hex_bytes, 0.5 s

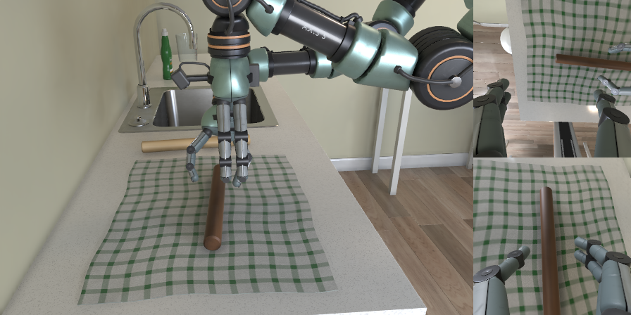R -49 383 756, -14 84 -52, -99 -16 2, 69, tips 0 -44 146, 12 43 147, -12 43 147. L -12 254 590, 0 100 0, -5 0 100, 126, tips 0 75 145, 12 -74 147, -12 -74 147. Base. Camera 453, -1 41 91, 100 2 0

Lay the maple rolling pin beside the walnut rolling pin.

5B68E85A25997D1B1D71E800800800800800800800800800800800800800800800000800800800800800800800800800800800800
